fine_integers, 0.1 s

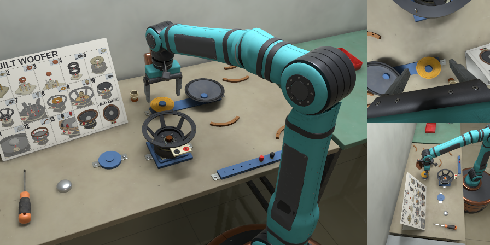R 585 246 96, -2 0 -100, -14 99 0, 99. Camera -450 467 901, 72 -21 -66, -25 -97 3
58508,24590,9628,2161,-31166,15,9909

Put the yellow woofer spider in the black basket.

61937,24230,6243,2168,-31249,51,9909
